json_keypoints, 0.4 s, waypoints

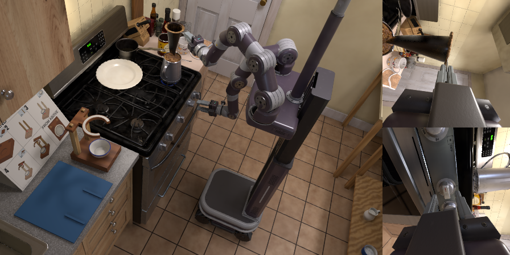R 431 -128 854, 98 -1 -20, 20 1 98, 44. L 579 -146 1308, 80 -60 0, 1 1 100, 6. Base. Camera 110 1329 2355, 15 -64 -76, -92 -37 13
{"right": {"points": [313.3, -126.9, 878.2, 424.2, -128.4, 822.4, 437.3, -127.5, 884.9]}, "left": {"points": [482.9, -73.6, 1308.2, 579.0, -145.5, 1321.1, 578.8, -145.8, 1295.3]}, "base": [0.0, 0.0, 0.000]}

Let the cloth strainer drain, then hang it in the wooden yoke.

{"right": {"points": [313.1, -126.1, 878.4, 424.0, -127.6, 822.6, 437.1, -126.7, 885.1]}, "left": {"points": [493.7, 60.9, 1345.6, 597.0, -0.1, 1356.1, 596.9, -0.3, 1335.8]}, "base": [0.1, 0.1, 0.000]}
